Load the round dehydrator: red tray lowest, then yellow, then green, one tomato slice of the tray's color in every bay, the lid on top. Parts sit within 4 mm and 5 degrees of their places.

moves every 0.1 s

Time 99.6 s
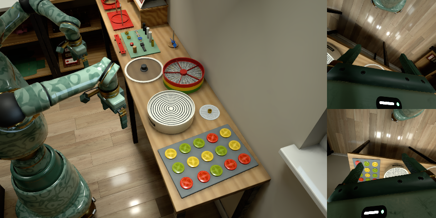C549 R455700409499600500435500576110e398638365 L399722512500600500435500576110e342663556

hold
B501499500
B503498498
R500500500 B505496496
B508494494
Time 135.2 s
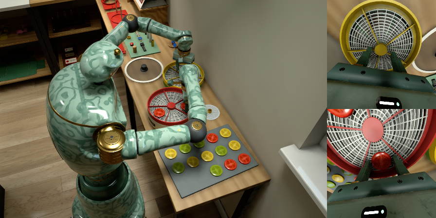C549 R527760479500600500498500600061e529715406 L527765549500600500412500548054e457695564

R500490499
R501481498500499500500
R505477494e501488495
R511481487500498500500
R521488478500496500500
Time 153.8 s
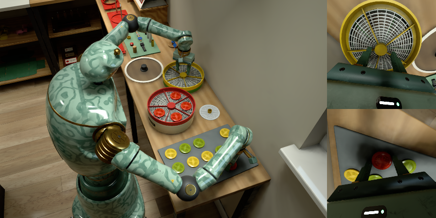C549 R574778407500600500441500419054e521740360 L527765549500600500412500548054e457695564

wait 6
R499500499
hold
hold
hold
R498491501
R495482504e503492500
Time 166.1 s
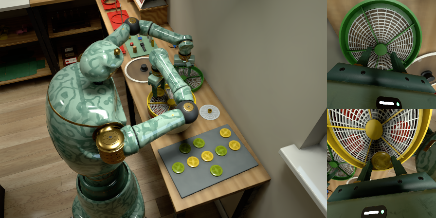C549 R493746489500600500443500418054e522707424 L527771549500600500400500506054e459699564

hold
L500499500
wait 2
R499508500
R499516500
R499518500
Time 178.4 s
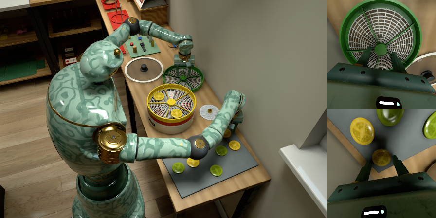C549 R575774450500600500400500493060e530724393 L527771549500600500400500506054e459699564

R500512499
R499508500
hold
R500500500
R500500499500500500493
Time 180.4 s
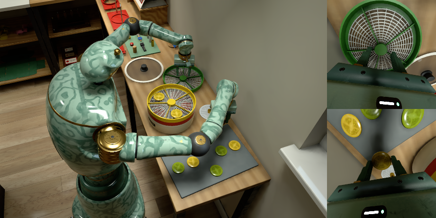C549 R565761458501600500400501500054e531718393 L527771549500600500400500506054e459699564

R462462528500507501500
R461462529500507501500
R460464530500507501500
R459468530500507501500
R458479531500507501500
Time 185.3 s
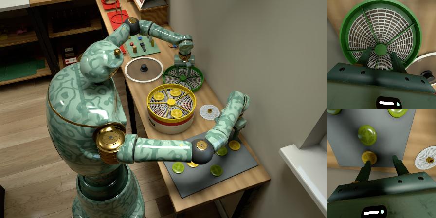C549 R577766439500600500438500579061e532712381 L527771549500600500400500506054e459699564

R521518480500507500500
R514512487500505500500
R507505494
hold
hold
R499500500
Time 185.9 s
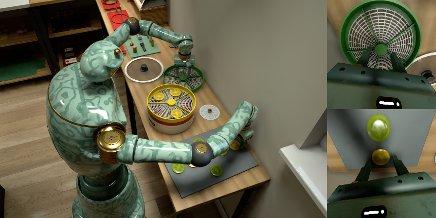C549 R583772432500600500444500583061e532715381 L527771549500600500400500506054e459699564

hold
hold
hold
R500505499
R500511497
R499514497
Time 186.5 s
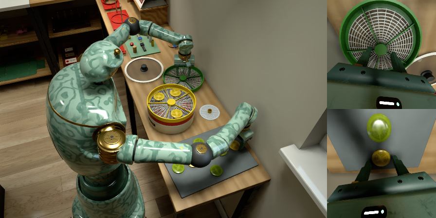C549 R583774432500600500444500583061e531717381 L527771549500600500400500506054e459699564

R499512498
R499508500
hold
R500500500
R500500500500500499493
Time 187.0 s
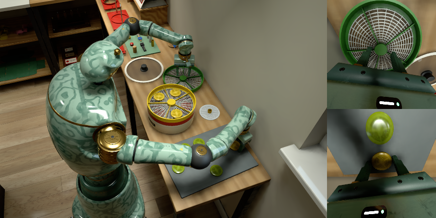C549 R583778432500600500444500583061e531719380 L527771549500600500400500506054e459699564

hold
hold
hold
hold
hold
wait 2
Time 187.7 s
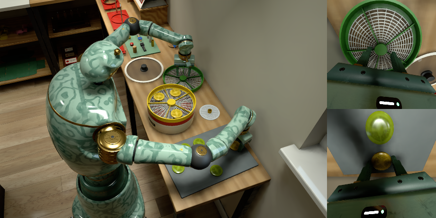C549 R583778432500600500444500583054e531719380 L527771549500600500400500506054e459699564

R498490500
R496481502500501500500
R487473510500504500500
R478471518500506501500
R470470525500509501500
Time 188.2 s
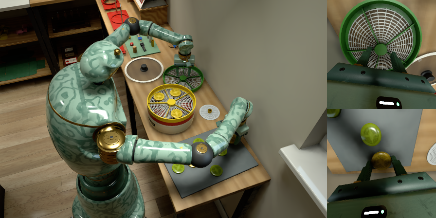C549 R577767437500600500450500586054e532714379 L527771549500600500400500506054e459699564

R465471529500510501500
R462472531499511500500
R462472531500511500500
R462472531500511501500
R462472531500511501500
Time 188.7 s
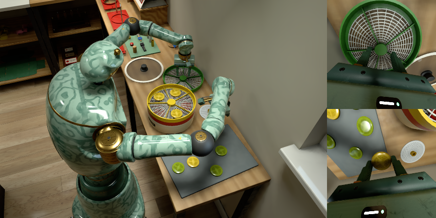C549 R558753452501600500468500595054e532702384 L527771549500600500400500506054e459699564

R462473532500511501500
R461476533500511501500
R459482533500511501500
R459489533500511501500
R461496532500511501500
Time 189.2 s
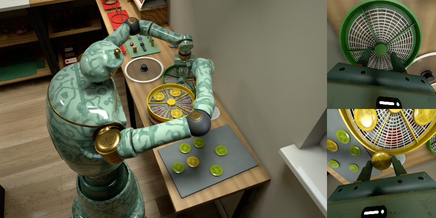C549 R538744470500600499487501599054e529690396 L527771549500600500400500506054e459699564

R465501529501510500500
R473503522501507500500
R482503515500504501500
R491501507500502501500
hold
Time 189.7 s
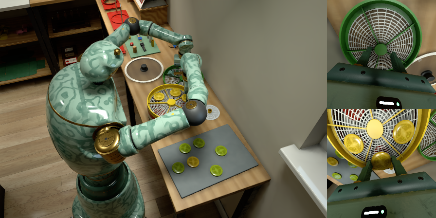C549 R528745478500600499497501600054e526688406 L527771549500600500400500506054e459699564

hold
hold
R499500500
hold
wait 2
R499509500
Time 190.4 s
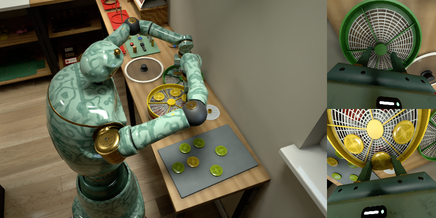C549 R528745478500600500497500600054e526688405 L527771549500600500400500506054e459699564

R499518501e504515499
R499521500
R500517500
R499510500
R499504500500500499507
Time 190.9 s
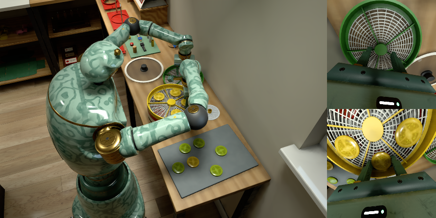C549 R528754479500600500497500600055e528694406 L527771549500600500400500506054e459699564

hold
hold
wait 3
R499490498
R500480495500499500500
R500476483501496500500
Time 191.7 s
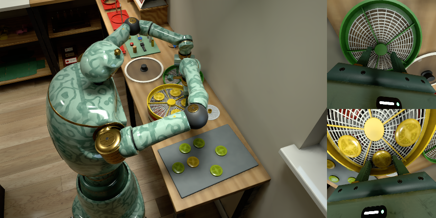C549 R528750478500600500496500600061e527691405 L527771549500600500400500506054e459699564

R501478468500493500500
R503483454500491500500
R503488447500489500500
R503494447500488500500
R503499450499489500500
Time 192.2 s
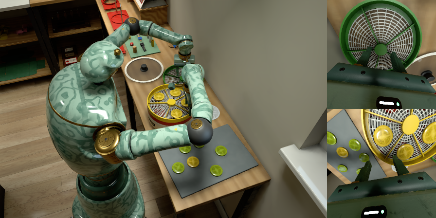C549 R529742456501600501480499598061e529688382 L527771549500600500400500506054e459699564

R503510451499489500500e499517454
R503521451499488500500
R503530452499487501500
R502533454499487500500
R502535455499488500500
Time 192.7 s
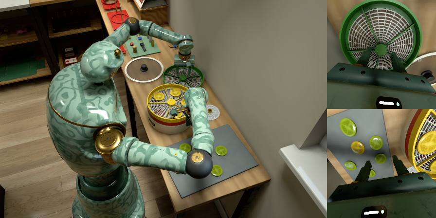C549 R531753432500600500459500591061e526700358 L528771549500600500400500506054e459699564

R502535456500488500500
R503533459500489500500
R502530463499490500500
R501522472499492500500
R501515481500494499500
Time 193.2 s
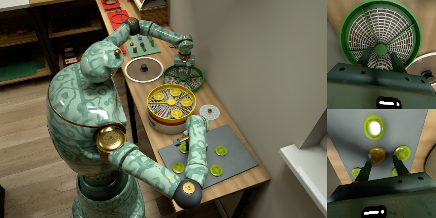C549 R532770412500600500443500582061e517712340 L527771549500600500400500506054e459699564

R500507490
R500502496
hold
hold
hold
R500506500
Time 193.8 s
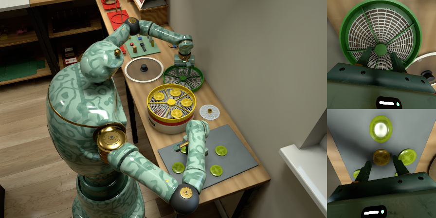C549 R532772409500600500441500580061e516713338 L527771549500600500400500506054e459699564

R501512500
R501514500
R501512500
R500508500
R499503500500500500500
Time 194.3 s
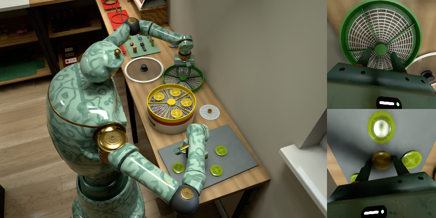C549 R533778409500600500441500581061e516716338 L527771549500600500400500506054e459699564

hold
R499500500500500500493
hold
hold
hold
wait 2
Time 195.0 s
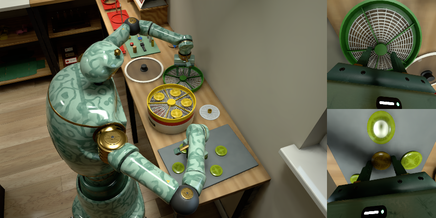C549 R533778409500600500441500581054e516716338 L527771549500600500400500506054e459699564

R499491501
R497481503
R491472512
R485467521
R479465530
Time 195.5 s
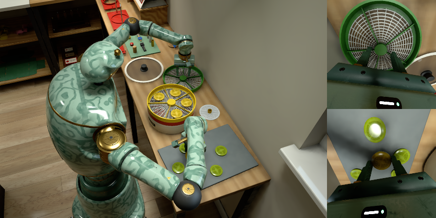C549 R530768414501600500441500581054e518711342 L527771549500600500400500506054e459699564

R476465535499499501500
R475466536
R474466536
R473467537
R473468538
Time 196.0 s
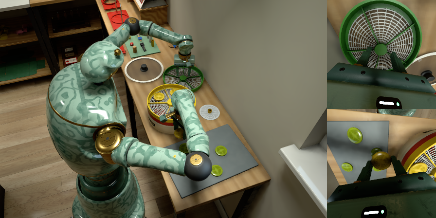C549 R517750432500600499440501580054e527696361 L527771549500600500400500506054e459699564

R474474538501499501500
R474482538e504483544
R472492540
R471501541
R472506540
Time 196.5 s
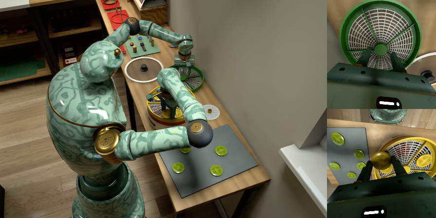C549 R503743453500600499440500580054e528686385 L527771549500600500400500506054e459699564

R475507537
R480506529501499500500e497504535
R486504520
R493502510
hold
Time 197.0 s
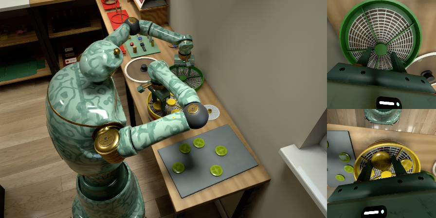C549 R494745466500600500439500579054e527686401 L527771549500600500400500506054e459699563

hold
hold
hold
R500509501 L500509499
R501518502500501500500 L500518499
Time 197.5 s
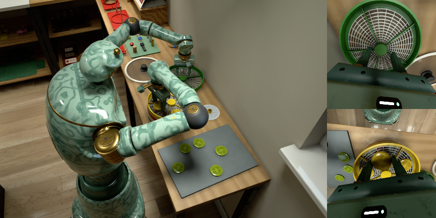C549 R494746467500600500439500579054e527687401 L527772549500600500400500506054e459699563

R501521502 L500522499
R501516501 L500519499500501500500
R499510499 L500512499
R499504499 L500505500
hold
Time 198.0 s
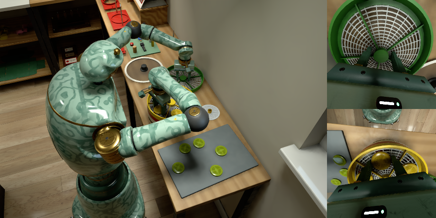C549 R494754467500600500440500580054e528692403 L528780548500600500400500507054e460704563

hold
R500499500500500500506 L499499499500500500472
hold
hold
L500499500
hold
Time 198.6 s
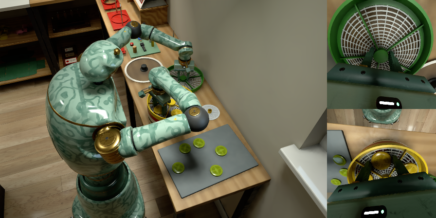C549 R494754467500600500440500580060e528692403 L528780548500600500400500507040e460704563

hold
hold
R500491499 L499491499
R500482497500500500503 L499480498500499500500
R503478487 L498467494500498499500
R506481475e502490473 L497458490500496500500
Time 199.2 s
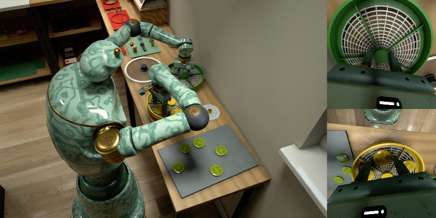C549 R495748465500600500440500580063e528688400 L527773548500600500400500506040e459700563

R511488462e504496459 L496451485500495500500
R515495453e503501450 L495448482500494501500
R517499449e501506443 L494447480500494500500
R516503448e497509442 L493450478500494500500
R516511449e494515442 L493459475500494500500
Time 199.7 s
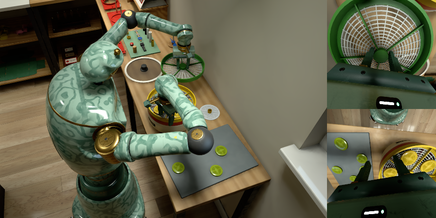C549 R503745442500600501440499580063e528689374 L525748539501600500400500495040e457687562

R515519451499501499500e491521447 L492470470500494501500
R515527454 L491484464500494501500
R515530457 L490494458500494500500
R514533458 L488501453500494500500
R514532459 L487503449500494500500
